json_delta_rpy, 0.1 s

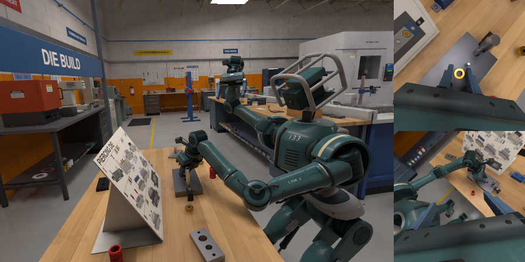R 306 -175 370, 32 58 -75, 83 -55 -6, 110. L 546 -100 42, 25 -45 -86, -87 -49 0, 29. Base. Camera 630 804 445, -16 -96 -23, -98 17 -4

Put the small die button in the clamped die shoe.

{}
